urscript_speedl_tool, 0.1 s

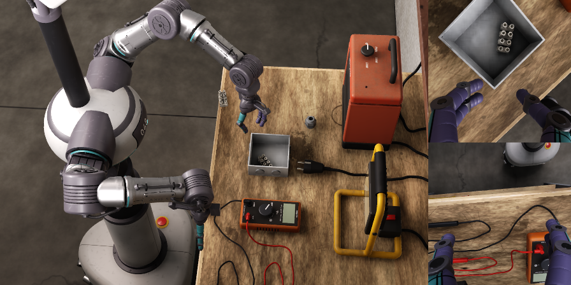R -106 1370 690, 0 100 0, 11 0 99, 83, tips 0 -50 96, 8 49 97, -8 49 97. L 13 1399 980, 7 97 -21, -82 -7 -57, 32, tips 0 22 96, 8 -21 97, -8 -21 97. Camera 1492, -5 83 55, 100 6 0

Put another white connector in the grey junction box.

speedl(in_tool([0.000, 0.000, 0.000, 0.00, 0.00, 0.00]), a=5) # right
rq_move(0) # right
set_thumb([0.000, 0.000, 0.000]) # right
set_index([0.000, 0.000, 0.000]) # right
set_middle([0.000, 0.000, 0.000]) # right
speedl(in_tool([-0.204, -0.010, -0.068, 0.00, -0.03, 0.51]), a=5) # left
rq_move(158) # left
set_thumb([0.000, 0.000, 0.000]) # left
set_index([0.000, 0.000, 0.000]) # left
set_middle([0.000, 0.000, 0.000]) # left
